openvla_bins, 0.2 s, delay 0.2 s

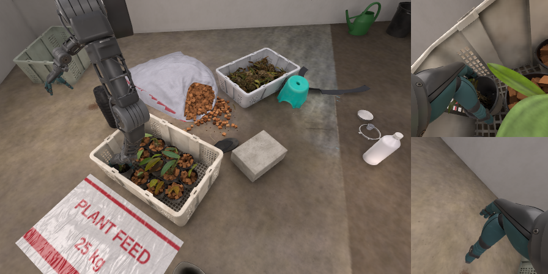R -893 -290 1285, 0 61 79, -89 36 -27, 96, tips 15 -12 123, 21 106 124, 4 106 125, -13 107 122. L -472 163 1194, -1 61 79, 97 20 -14, 94, tips 15 10 124, 21 -100 126, 4 -100 125, -12 -94 121. Base. Camera 1130, 0 -61 -79

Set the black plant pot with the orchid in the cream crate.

128 128 128 128 128 128 255 128 128 128 128 128 128 128 128 128 128 128 128 128 128 128 128 128 128 255 128 132 126 128 123 126 128 122 127 128 120 127 128 128 128
